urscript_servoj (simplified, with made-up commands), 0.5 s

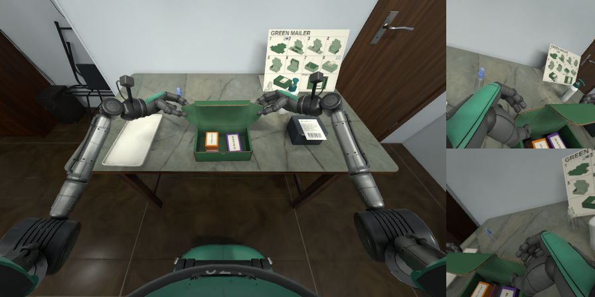R joints 32 25 -9 87 75 -60 22, 602 -134 920, -4 87 -50, 100 4 -1, 30, tips 15 24 124, 21 69 125, 4 69 126, -13 70 122, -28 72 110. L joints 29 29 -10 93 74 -55 27, 594 142 919, 2 -86 -51, -100 -3 0, 30, tips 15 -25 124, 23 -69 126, 7 -69 126, -10 -40 66, -21 -39 60. Torso joints 238. Base. Head 0 45. Camera 137 0 1281, 61 0 -79, 0 -100 0
right: servoj([0.5666, 0.4363, -0.1539, 1.5221, 1.3124, -1.0528, 0.3832])
right: rq_move(175)
right: set_thumb([0.015, 0.024, 0.124])
right: set_index([0.021, 0.069, 0.125])
right: set_middle([0.004, 0.069, 0.126])
right: set_ring([-0.013, 0.070, 0.122])
right: set_little([-0.028, 0.072, 0.110])
left: servoj([0.5003, 0.5058, -0.1735, 1.6191, 1.2941, -0.9636, 0.4648])
left: rq_move(176)
left: set_thumb([0.015, -0.025, 0.124])
left: set_index([0.023, -0.069, 0.126])
left: set_middle([0.007, -0.069, 0.126])
left: set_ring([-0.010, -0.040, 0.066])
left: set_little([-0.021, -0.039, 0.060])
set_torso([0.238])
set_base([0.000, 0.000, 0.0000])
set_head([0.0003, 0.7857])

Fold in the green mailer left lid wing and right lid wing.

right: servoj([0.4402, 0.4370, -0.1408, 1.7086, 1.0777, -0.9230, 0.6517])
right: rq_move(219)
right: set_thumb([0.015, 0.031, 0.124])
right: set_index([0.021, 0.060, 0.125])
right: set_middle([0.004, 0.058, 0.125])
right: set_ring([-0.013, 0.060, 0.122])
right: set_little([-0.028, 0.061, 0.110])
left: servoj([0.4098, 0.4974, -0.1708, 1.7572, 1.0474, -0.8583, 0.7280])
left: rq_move(229)
left: set_thumb([0.015, -0.034, 0.124])
left: set_index([0.023, -0.058, 0.126])
left: set_middle([0.007, -0.057, 0.126])
left: set_ring([-0.010, -0.040, 0.067])
